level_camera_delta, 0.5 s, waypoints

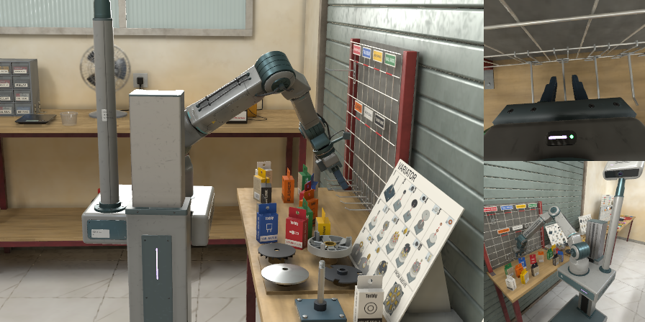R 346 584 2033, 50 86 3, 6 0 -100, 30. Base. Camera 674, 0 24 97, 100 -1 0

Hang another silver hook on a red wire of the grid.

R501509500500500500470 B500500500
